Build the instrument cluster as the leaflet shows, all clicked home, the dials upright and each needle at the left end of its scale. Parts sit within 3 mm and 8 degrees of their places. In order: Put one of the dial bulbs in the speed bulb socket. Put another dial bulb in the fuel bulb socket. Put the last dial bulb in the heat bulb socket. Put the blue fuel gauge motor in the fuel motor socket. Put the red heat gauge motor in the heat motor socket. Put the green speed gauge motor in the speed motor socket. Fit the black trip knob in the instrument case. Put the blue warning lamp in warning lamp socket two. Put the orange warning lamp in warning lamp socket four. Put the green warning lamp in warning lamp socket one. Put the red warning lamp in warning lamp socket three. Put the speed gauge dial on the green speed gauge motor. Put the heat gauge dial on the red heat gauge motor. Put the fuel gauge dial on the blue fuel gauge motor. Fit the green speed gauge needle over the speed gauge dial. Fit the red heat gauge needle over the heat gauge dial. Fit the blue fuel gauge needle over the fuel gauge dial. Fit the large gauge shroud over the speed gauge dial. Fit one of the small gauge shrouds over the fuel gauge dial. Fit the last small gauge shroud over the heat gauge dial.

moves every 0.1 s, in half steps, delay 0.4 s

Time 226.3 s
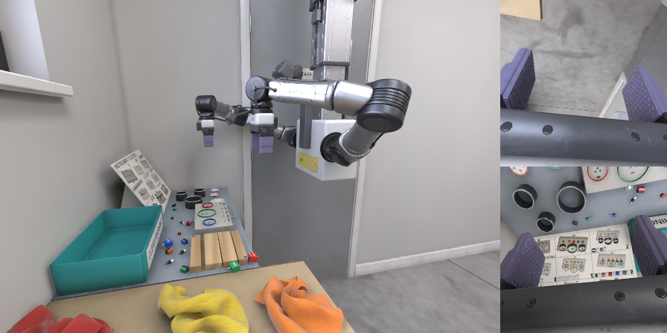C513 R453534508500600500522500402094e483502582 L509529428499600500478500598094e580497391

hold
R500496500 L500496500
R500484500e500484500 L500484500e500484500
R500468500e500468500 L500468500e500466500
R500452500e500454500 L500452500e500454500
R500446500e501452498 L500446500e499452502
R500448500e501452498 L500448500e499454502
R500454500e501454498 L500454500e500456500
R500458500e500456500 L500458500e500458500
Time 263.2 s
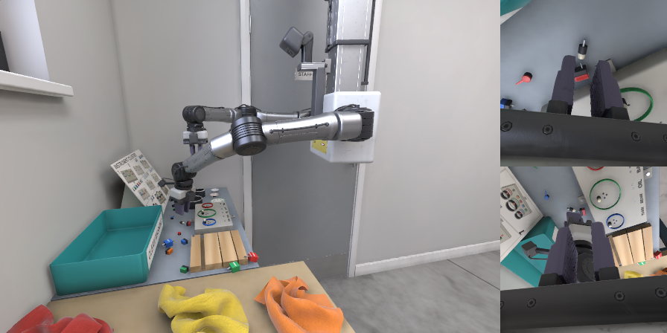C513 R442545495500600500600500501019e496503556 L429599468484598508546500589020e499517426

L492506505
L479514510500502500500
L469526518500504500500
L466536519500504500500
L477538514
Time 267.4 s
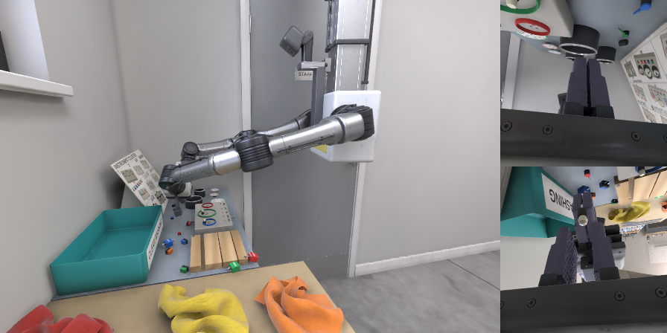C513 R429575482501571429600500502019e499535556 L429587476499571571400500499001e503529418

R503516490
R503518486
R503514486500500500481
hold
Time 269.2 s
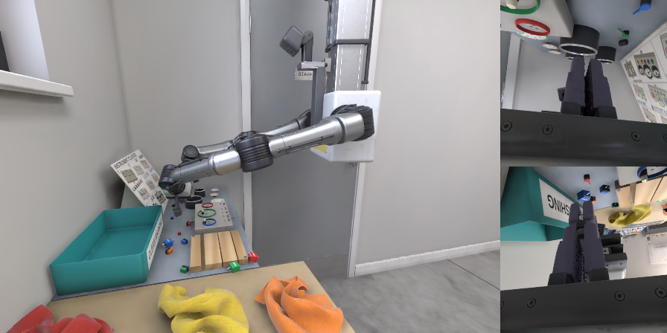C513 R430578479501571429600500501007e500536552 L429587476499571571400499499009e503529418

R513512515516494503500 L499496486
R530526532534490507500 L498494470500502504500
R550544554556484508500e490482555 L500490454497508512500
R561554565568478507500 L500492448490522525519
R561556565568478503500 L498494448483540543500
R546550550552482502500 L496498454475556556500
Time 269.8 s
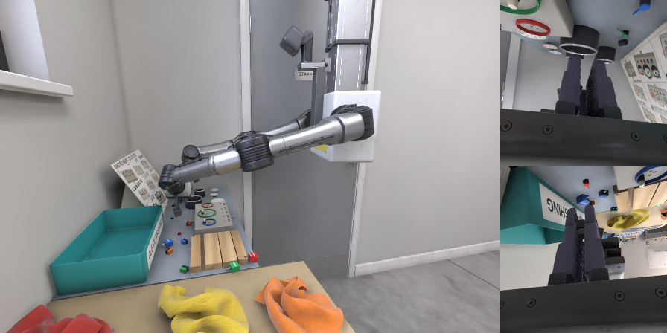C513 R431580481502576435600502504007e499536556 L429586474499571570400499499011e504529416

R528542532532490501500 L498498456471566562500e506476474
R513532515514494499500 L497500458467572562500e504474478
R504520502 L496500456465574559500e508474477
R500510500 L496500456465576555500
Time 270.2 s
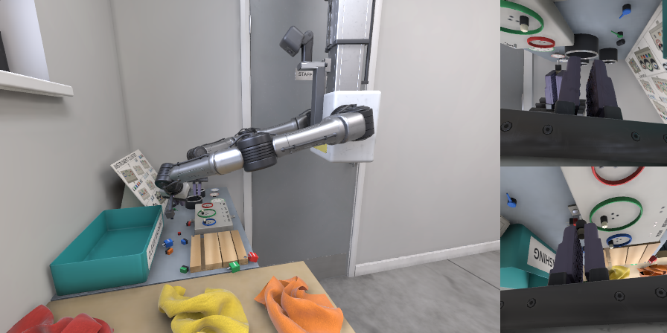C513 R442589492503595469598502517007e498532562 L429585465496575566403483514015e506527411

L495498457464578553500
L495500457460580547500
L495500457458582543500e505478486
L496498456457582539500e505476486
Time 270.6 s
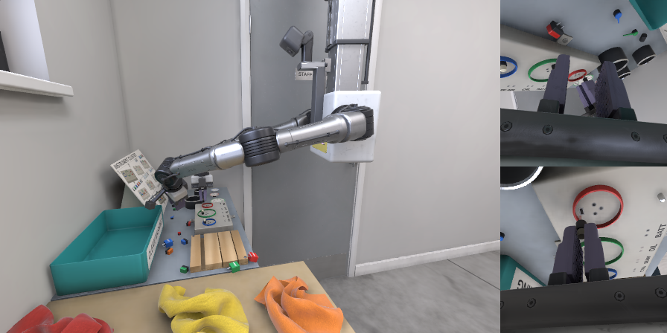C513 R445596496504599483597500523007e498533562 L429585456490586550437456563030e507522406

L496496456457584537500e503480486
L497498458455584531500e507480487
L497498458452586526500e505478490
L496498456450586522500
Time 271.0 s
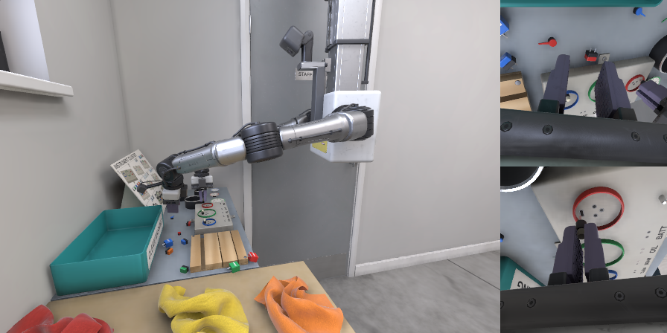C513 R445597496504599483597500523007e498534562 L428585446482593530506470595030e509517401

L496496456448584518500
L495502457451578514500
L497506468457566509500
R500500500 L498512476468548503500e498492504
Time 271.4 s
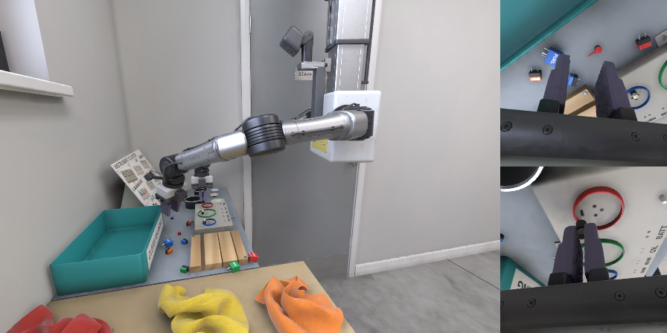C513 R445597496504598483597500523007e498533562 L427584438475596514557503582030e509514399

L499512488482526503500
L498510496492510501500
hold
hold
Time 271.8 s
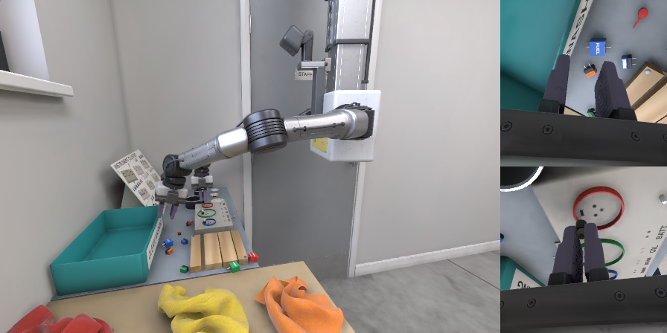C513 R445597496504598483597500523007e498533562 L427585429468595495590532530030e510512398

hold
hold
R500504498500502500500
R500506498
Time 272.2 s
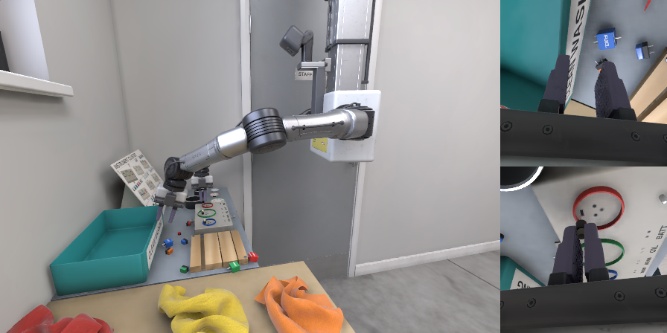C513 R445597496504598483597500523007e498533562 L426587428467594492592534521030e510512399

R502510498500502500500
R502512498
R500512500
R500512500
R498512500
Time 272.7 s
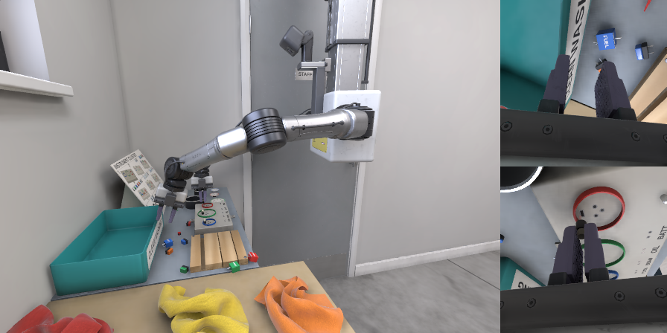C513 R445597496504598483598500522007e498534561 L426587428467594492592534521030e510512399

R500516500
R502520502
R504522502
R508526503
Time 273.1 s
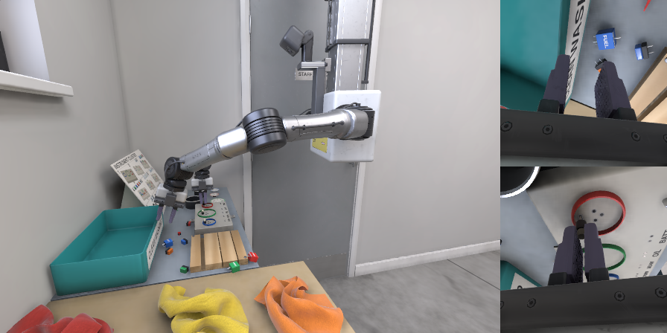C513 R446599496504598483598500521007e499535561 L427587428467594492592534521030e510512399

R510528503
R512532503
R512536503
R514534503
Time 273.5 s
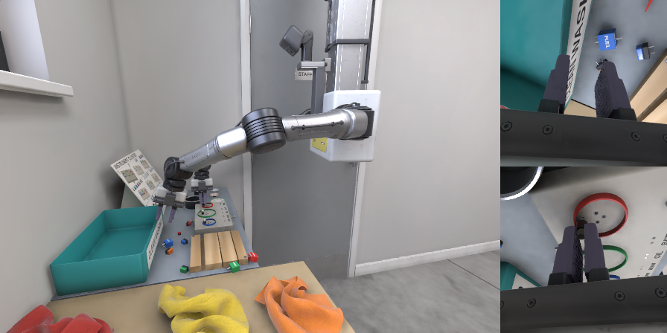C513 R445600496504598483598500521007e499535561 L426587428467594492592534521030e510512399

R514538505
R516544505
R516546505
R506502500500500500500
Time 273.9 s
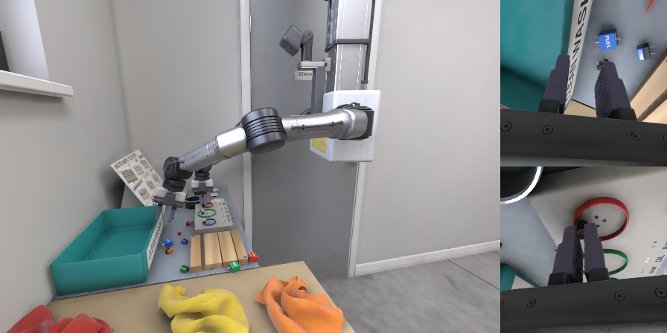C513 R445601496503599483598501522007e499536561 L426586428467594492592534521030e510512399

hold
hold
hold
hold
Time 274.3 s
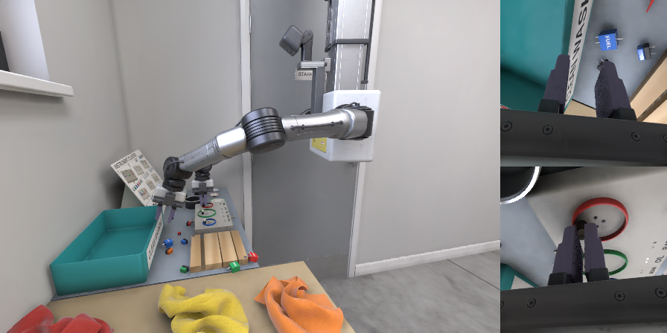C513 R445601496503599483598501521007e499536561 L426586428467594492592534521030e510512399

hold
R502500500500500500500
hold
hold
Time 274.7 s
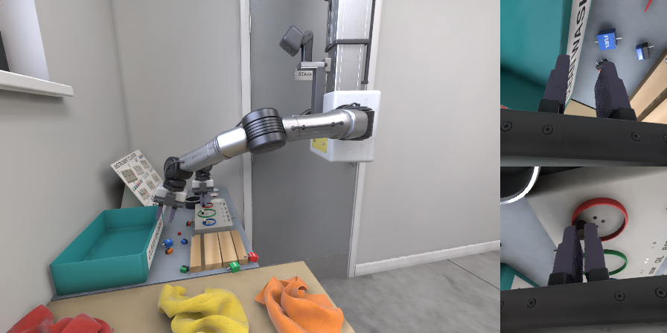C513 R446601496502598483598502521007e499536562 L426586428467594492592534521030e510512399

hold
R500500500
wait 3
R500500500500500500512
hold
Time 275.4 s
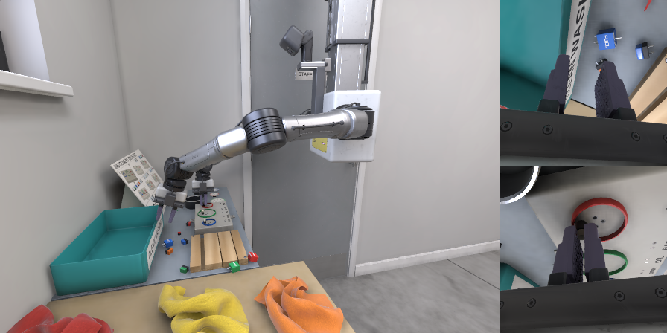C513 R446601496502598483598502521007e499536561 L426587428467594492592534521030e510512399

hold
hold
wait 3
R502490500
R504478500500500498500
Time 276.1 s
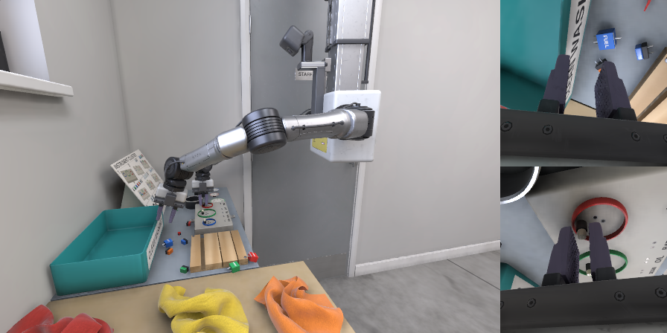C513 R446601496502598483598502521018e499536561 L426587428467594492592534521030e510512399

R502466500
R500464500
R500474500
hold
hold
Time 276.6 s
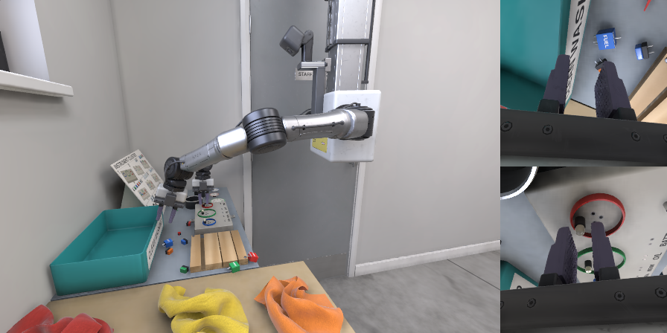C513 R446598496503598483598501521019e499534563 L426587428467594492592534521030e510512399

hold
L500500500500500500470
hold
hold
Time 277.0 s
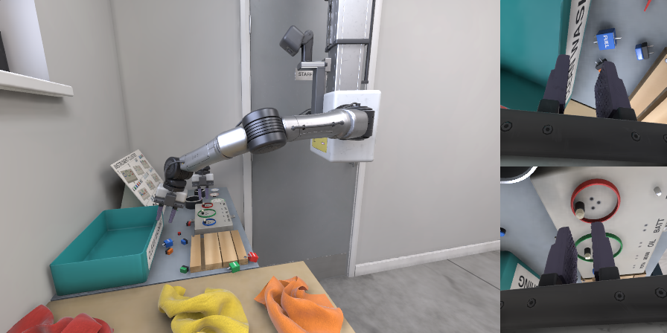C513 R446594496503598483598501521019e498533564 L426587428467594492592534521030e510512399

hold
hold
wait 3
L500506500
L500518500
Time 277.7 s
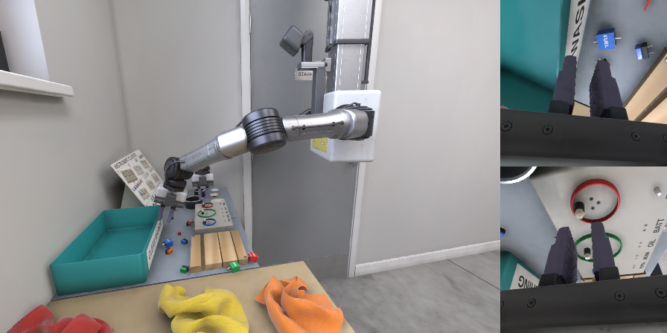C513 R446594496503598483598501521019e498533564 L426587428467594492592534521009e510512399

L500536500
L500556498
L500564498
L500558498500502502500
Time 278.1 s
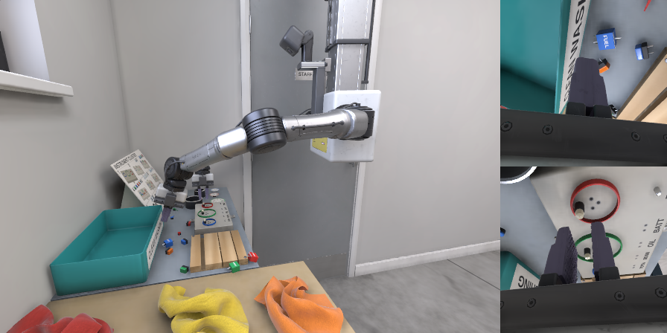C513 R446594496503598483598501521019e498533563 L426587428467594492592534521000e510512399

L498544500
L500534500
L500524500
L500518500
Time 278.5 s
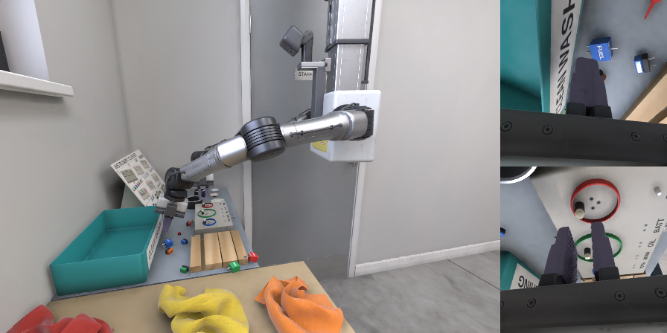C513 R446594496503598483598501521019e498533563 L426597428467594492592534521000e509518401

L500510500
hold
hold
hold
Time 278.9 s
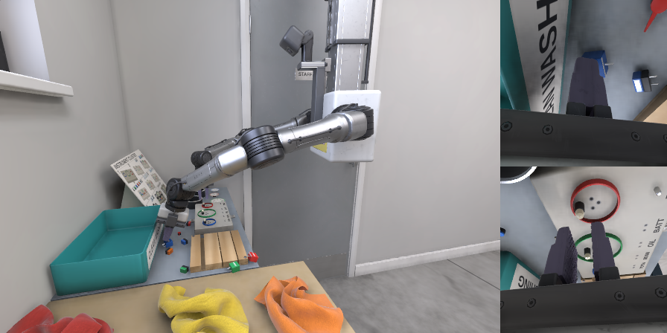C513 R446594496503598483598501521019e498533563 L426605428466594493592535521000e509523403

L498504500
L498508500500500498500
L500512500e495502510
L500514500
L502500500
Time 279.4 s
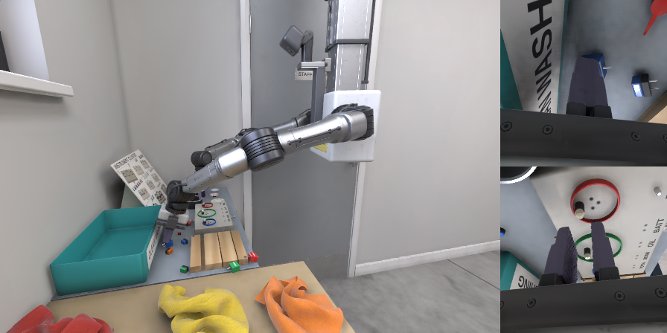C513 R446594496503598483598501521019e498533563 L426606428466594493592535520000e509524403

hold
hold
hold
hold
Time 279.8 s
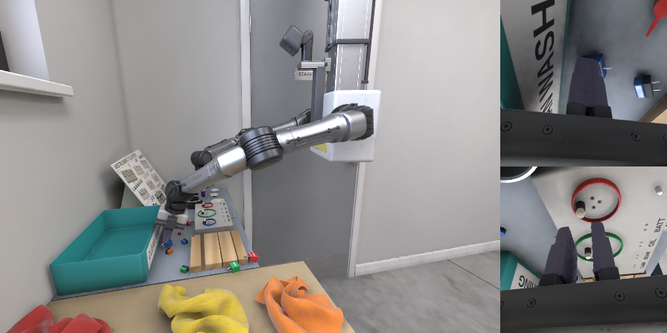C513 R446594496503598483598501521019e498533563 L426606428467594493592534521000e508524404

hold
L502502500
L502506500
L510506503
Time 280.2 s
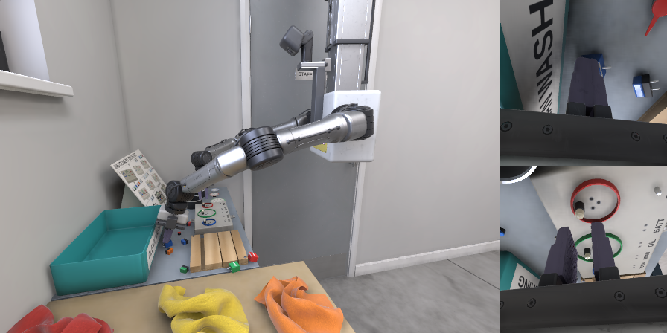C513 R446594496503598483598501521019e498533564 L426606428467594493592534520000e508524404

L520506504
L528506504
L526506504
L518506503
L508506501500500500500
L504506500
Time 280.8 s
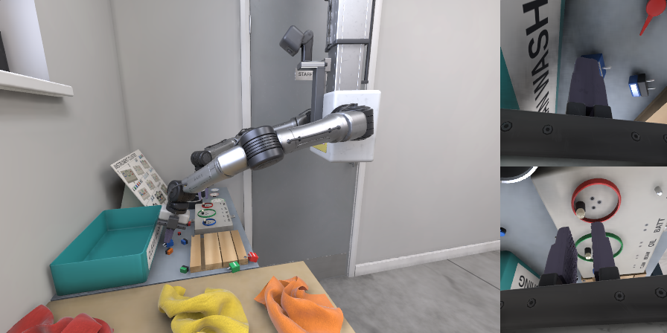C513 R446594496503598483598501521019e498533564 L428606428467594493592534521000e509523402

hold
hold
L504502500
L504498500
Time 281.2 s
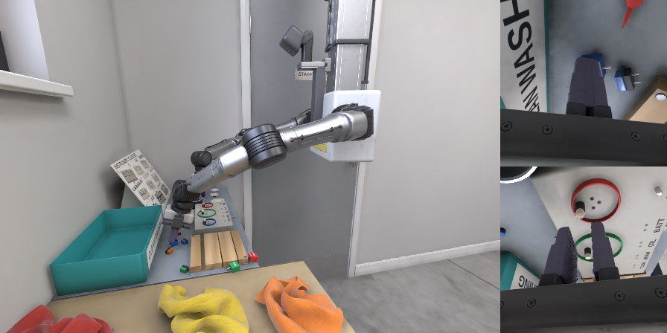C513 R446594496503598483598501521019e498533563 L431606429466594493592534521000e510522400

L502492500
L500482500500500500530
L500468500
L502458500
L504460500
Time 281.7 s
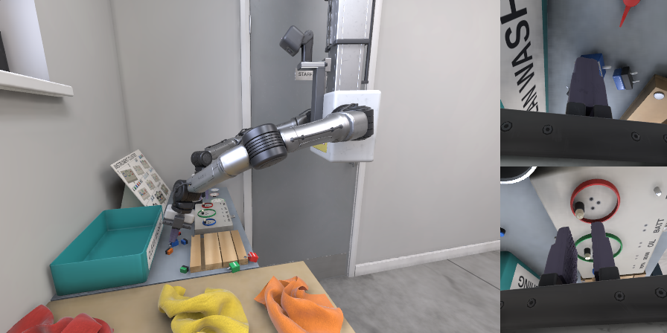C513 R446594496503598483598501521019e498533563 L431606429467594493592534521000e510522400

L504472500
L502484502
hold
hold
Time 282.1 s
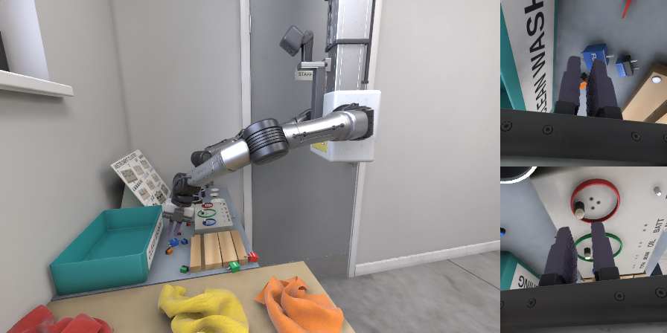C513 R446594496503598483598501521019e498533564 L432598429466594493592534521020e511517397

hold
L502500500492512497500
L502500500484528495500
L502500500475552490500
L500500500465572485500
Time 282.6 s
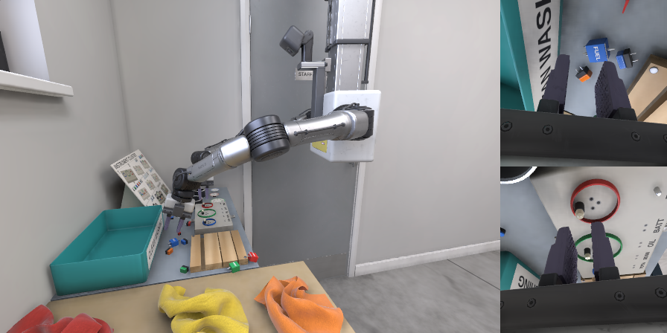C513 R446594496503598483598501521019e498533564 L432596429466594493592534521030e511516397

L502498500459586483500
L502498500458588479500e486486525
L502504500462580479500
L502510502469566482500
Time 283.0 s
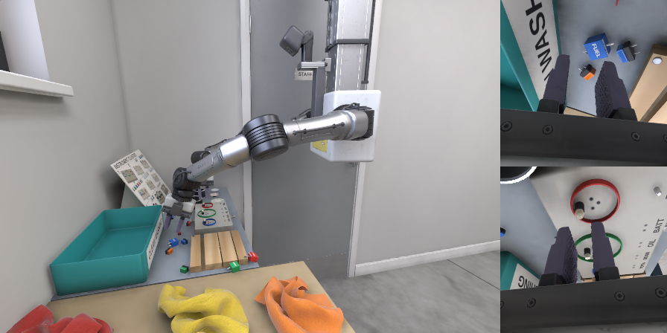C513 R446594496503598483598501521019e498533563 L432596429469594489595530492030e510515399

L502512500481542488500
L500514500491522493500
hold
L500504500
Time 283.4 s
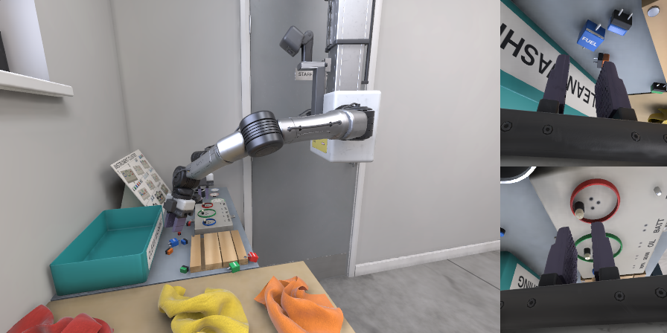C513 R446594496503598483598501521019e498533564 L433596429473594480579510440030e508514403

hold
hold
L491512491
L481526484
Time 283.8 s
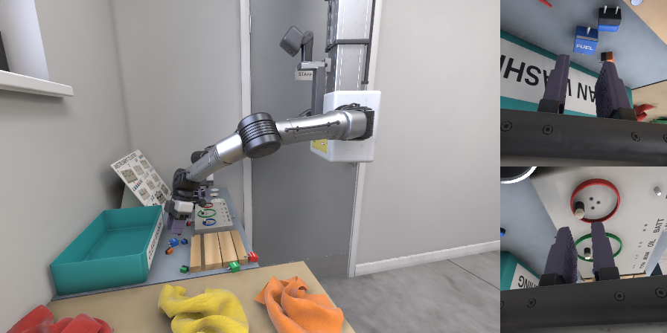C513 R446594496503598483598501521019e498533564 L433599429474594477565500424030e507515405

L477542482e494530524
L481546486502502500500
L489538491
L496526496500500500470
hold
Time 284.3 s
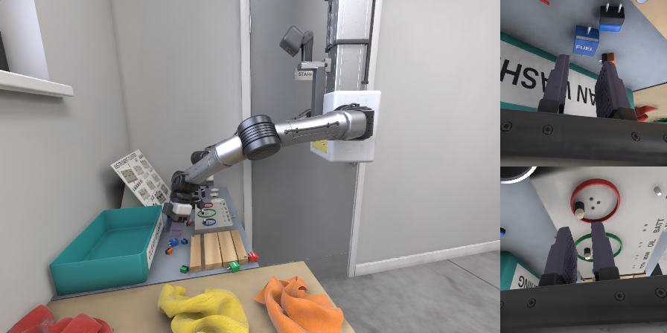C513 R446594496503598483598501521019e498533564 L431601427474594477565500424030e506517406

hold
hold
hold
hold
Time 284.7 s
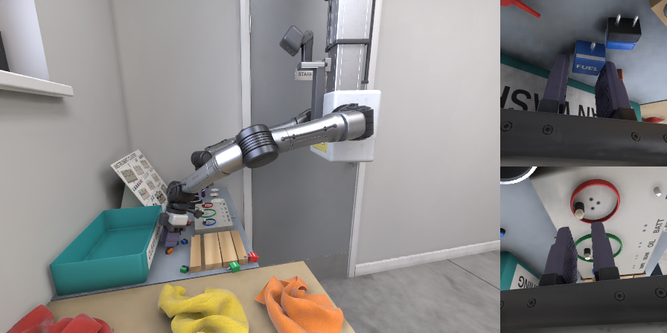C513 R446594496503598483598501521019e498533563 L428609425474594478565500424030e505524410

hold
hold
R494486504490498497514 L500492500
R488468505479494492500 L500482502
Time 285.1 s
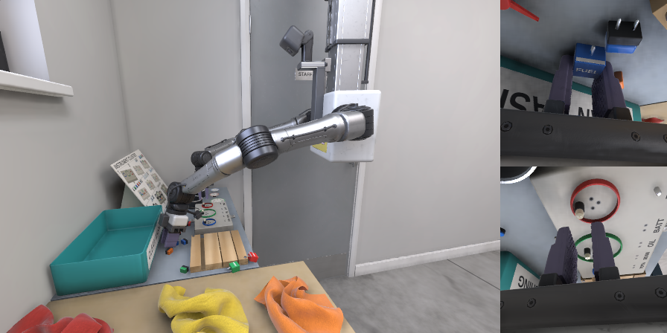C513 R446594496503598483598501521019e498533563 L428609425474594478565500424023e505523410

R475438514457488485500 L501468512506494500500
R467414515441484481500 L504460528516486503500
R463408515435486481500 L511458561536472505500
R469422508441486483500 L519464594554458504500e508482479
R484458495457490489500 L525468616566446499500
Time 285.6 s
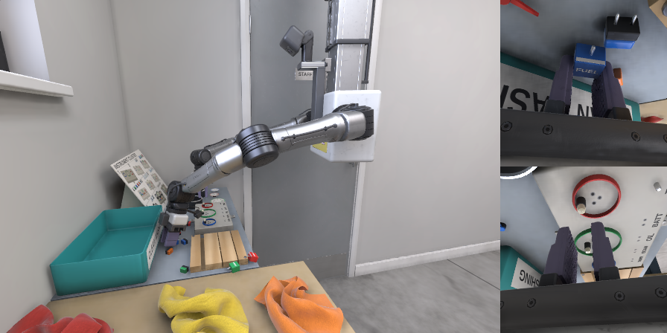C513 R444590496507596473597500524019e498533567 L428607426474594478565500424023e506521409

R497490486476496494500 L526470628573440496500
R503508484 L528472633575438488500
R503510488498500500500 L529470635576438482500e504524496
L527468635576442474500e502530504
